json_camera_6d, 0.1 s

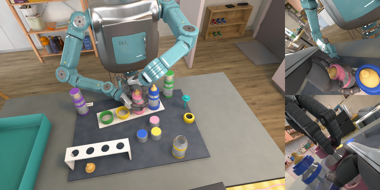R 21 39 882, 99 3 12, 6 72 -69, 4, tips 14 28 121, 18 54 121, 5 41 115. L -25 -5 838, 4 69 72, 86 34 -37, 43, tips 15 -17 125, 23 -75 125, 3 -74 125. Base. Camera 734, -5 -69 -72
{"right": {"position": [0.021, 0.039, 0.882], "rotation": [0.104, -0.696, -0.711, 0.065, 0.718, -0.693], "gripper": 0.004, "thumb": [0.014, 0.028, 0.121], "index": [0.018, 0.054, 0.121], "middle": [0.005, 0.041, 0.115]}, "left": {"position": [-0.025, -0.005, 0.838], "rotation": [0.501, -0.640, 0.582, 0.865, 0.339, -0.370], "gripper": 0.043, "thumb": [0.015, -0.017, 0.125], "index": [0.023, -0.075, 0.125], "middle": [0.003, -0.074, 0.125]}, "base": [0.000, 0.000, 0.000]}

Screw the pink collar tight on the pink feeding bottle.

{"right": {"position": [0.021, 0.039, 0.883], "rotation": [0.108, -0.694, -0.712, 0.066, 0.720, -0.691], "gripper": 0.000, "thumb": [0.017, 0.059, 0.110], "index": [0.020, 0.037, 0.114], "middle": [0.005, 0.036, 0.112]}, "left": {"position": [-0.024, -0.005, 0.838], "rotation": [0.761, -0.491, 0.424, 0.647, 0.526, -0.551], "gripper": 0.028, "thumb": [0.018, -0.056, 0.111], "index": [0.021, -0.048, 0.117], "middle": [0.004, -0.060, 0.121]}, "base": [0.000, 0.000, 0.000]}
